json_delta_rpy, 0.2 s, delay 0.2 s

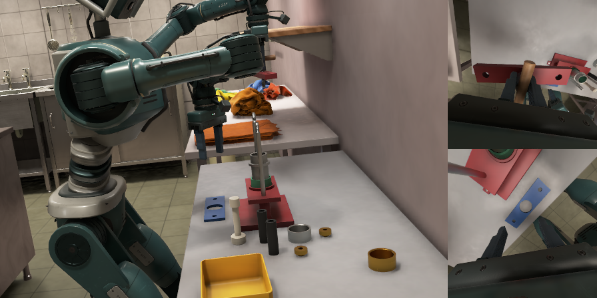R 259 85 166, 0 0 -100, -62 -79 0, 62. L 433 295 369, -1 0 -100, -1 -100 0, 22. Base. Camera 320 -1335 496, -2 97 -22, 99 -1 -11

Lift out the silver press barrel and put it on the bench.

{"right": {"position": {"x": 26.1, "y": -34.8, "z": 5.4}, "rotation": {"roll": -0.2, "pitch": 0.1, "yaw": 12.4}}, "left": {"grip": 0.00}}
